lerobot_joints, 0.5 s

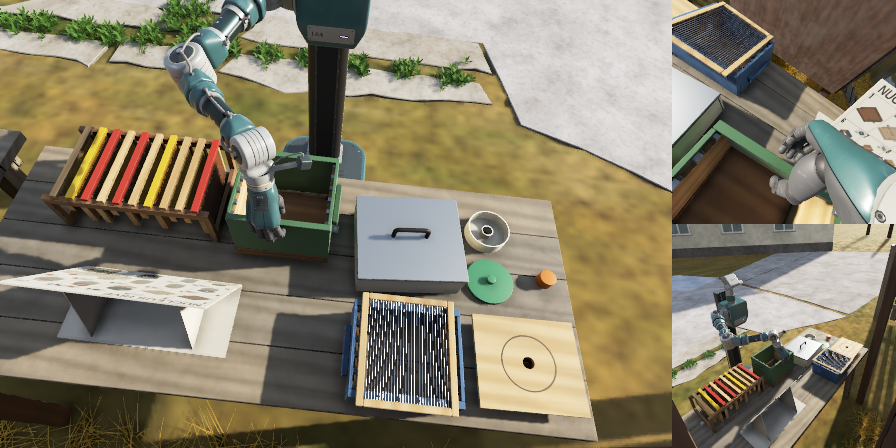R joints 83 25 -76 69 73 -78 45, 664 -45 200, -31 15 -94, 95 4 -31, 34, tips 15 22 124, 21 71 125, 4 71 125, -12 72 122, -27 73 109. Torso joints 609. Base. Camera 1144 87 1052, -50 0 -87, -9 99 5
{"j1.pos": 83.0, "j2.pos": 25.1, "j3.pos": -76.2, "j4.pos": 69.1, "j5.pos": 73.2, "j6.pos": -78.2, "j7.pos": 44.8, "grip.pos": 35, "thumb_x.pos": 14.7, "thumb_y.pos": 22.4, "thumb_z.pos": 124.0, "index_x.pos": 20.9, "index_y.pos": 71.4, "index_z.pos": 125.4, "middle_x.pos": 3.7, "middle_y.pos": 71.5, "middle_z.pos": 124.8, "ring_x.pos": -12.2, "ring_y.pos": 72.1, "ring_z.pos": 122.0, "little_x.pos": -27.0, "little_y.pos": 73.2, "little_z.pos": 109.0, "t1.pos": 608.8, "forward.pos": 0.0, "left.pos": 0.0, "turn_left.pos": 0.0}

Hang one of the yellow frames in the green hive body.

{"j1.pos": 83.1, "j2.pos": 25.1, "j3.pos": -76.1, "j4.pos": 69.0, "j5.pos": 73.4, "j6.pos": -78.4, "j7.pos": 44.6, "grip.pos": 51, "thumb_x.pos": 14.7, "thumb_y.pos": 2.2, "thumb_z.pos": 126.2, "index_x.pos": 17.9, "index_y.pos": 93.9, "index_z.pos": 126.6, "middle_x.pos": 4.7, "middle_y.pos": 50.4, "middle_z.pos": 103.8, "ring_x.pos": -11.2, "ring_y.pos": 50.1, "ring_z.pos": 107.0, "little_x.pos": -25.0, "little_y.pos": 59.2, "little_z.pos": 105.0, "t1.pos": 608.8, "forward.pos": 0.1, "left.pos": 0.0, "turn_left.pos": 0.0}
